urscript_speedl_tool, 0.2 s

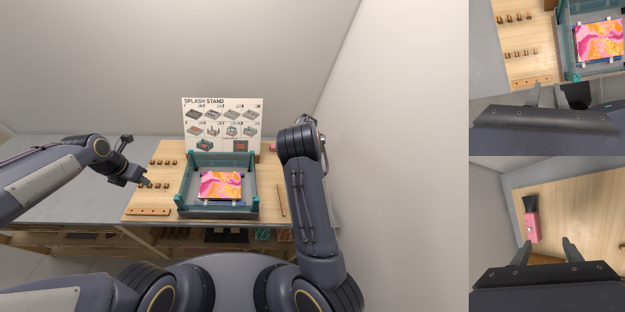R 291 581 616, 1 92 39, -1 39 -92, 63. L -328 470 314, 6 97 25, 97 0 -26, 26. Base. Head 0 47. Camera 730, 0 73 68, 100 0 0

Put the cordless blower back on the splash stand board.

speedl(in_tool([0.001, 0.119, -0.147, 0.00, 0.00, 0.00]), a=5) # right
rq_move(110) # right
speedl(in_tool([0.000, 0.000, 0.000, 0.00, 0.00, 0.00]), a=5) # left
rq_move(195) # left
set_base([0.000, 0.000, 0.00])
set_head([0.00, 0.00])
